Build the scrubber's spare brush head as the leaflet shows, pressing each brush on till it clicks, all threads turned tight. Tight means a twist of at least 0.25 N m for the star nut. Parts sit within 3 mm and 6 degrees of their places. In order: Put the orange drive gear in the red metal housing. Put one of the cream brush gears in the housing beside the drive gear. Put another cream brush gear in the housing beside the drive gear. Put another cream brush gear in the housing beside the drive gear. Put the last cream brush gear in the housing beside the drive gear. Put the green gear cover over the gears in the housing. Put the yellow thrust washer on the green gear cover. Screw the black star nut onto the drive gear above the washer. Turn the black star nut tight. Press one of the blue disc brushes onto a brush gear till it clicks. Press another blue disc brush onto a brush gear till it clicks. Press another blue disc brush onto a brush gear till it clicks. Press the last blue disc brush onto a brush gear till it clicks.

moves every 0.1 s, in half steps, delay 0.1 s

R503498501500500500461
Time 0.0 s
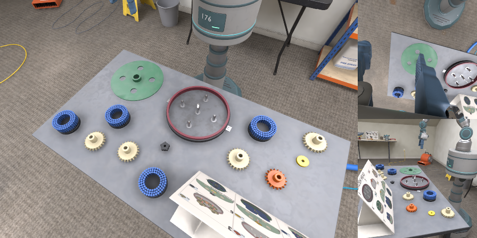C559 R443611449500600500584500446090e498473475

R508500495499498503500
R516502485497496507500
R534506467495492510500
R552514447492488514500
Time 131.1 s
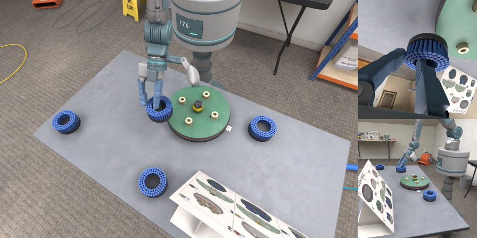C559 R470644350486582445597501477029e488500411

R609484486500470498500
R609488485500470500500
R601492486500472498500
R590496490498476498500
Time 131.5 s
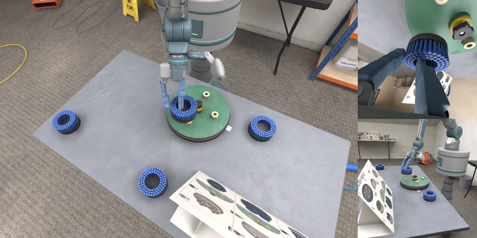C559 R495641346499582443600501500029e502497409

R564498495498482498500
R540498498500488498500
R518498499500494498500
hold
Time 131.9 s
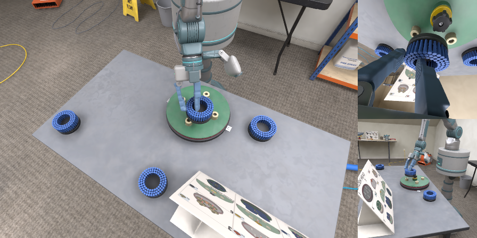C559 R505642344505582443600500509029e506497408

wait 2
R500496502
hold
R498496504
R498496504
hold
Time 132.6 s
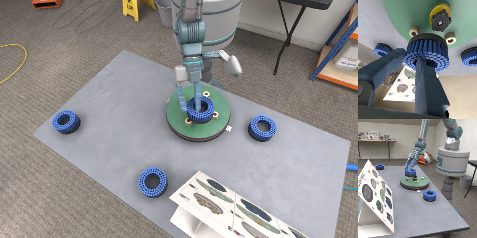C559 R505642344506582443600500509029e506497408

hold
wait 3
R509498507
R523500510
R541502516
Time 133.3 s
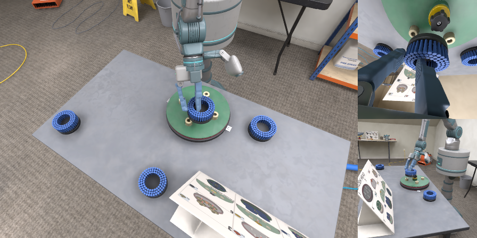C559 R507642345506582443600500509029e508497408

R552504521
R556508521
R552512521
R535520515
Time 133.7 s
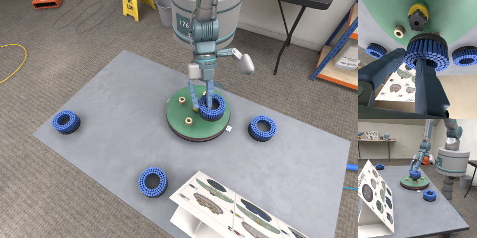C559 R518644349505582443600500509029e516498407

R517528510
R506536505
R500538502
R500532502
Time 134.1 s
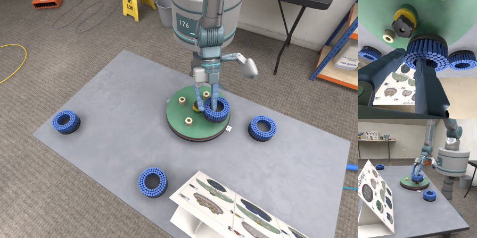C559 R521651350506582443600500509029e518503403

R500522502
R500516502
R500516500
R500520498
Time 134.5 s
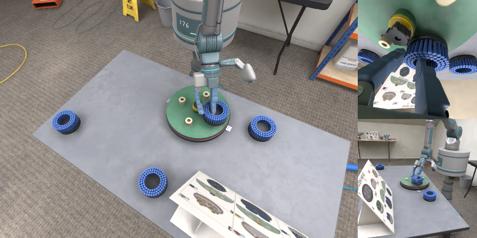C559 R521655349506582443600499509029e518508400

R500524496
hold
R500524496
hold
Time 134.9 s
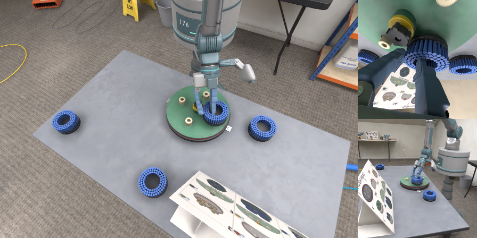C559 R521655349506582443600499509029e517508400

hold
R500510500
R500498504
R500490504
R499484506
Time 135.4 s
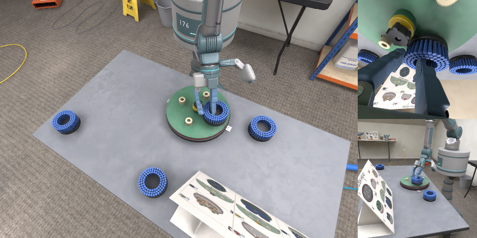C559 R520655349506582443600500509029e518508400

hold
hold
hold
R500498502
R500504502498500500514
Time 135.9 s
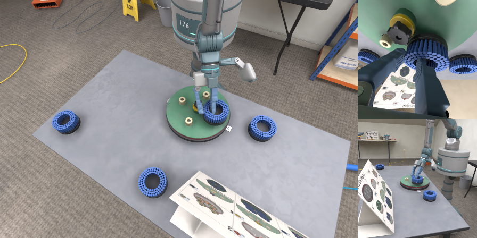C559 R521654349506582443600500509029e518507401

hold
R500500502
hold
hold
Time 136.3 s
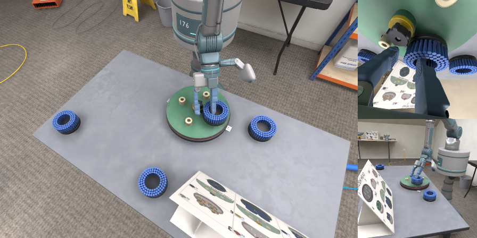C559 R521655350506582443600500509043e518508400

hold
R506492503500498500500
R512484503
R512468503
R512454503500498500509
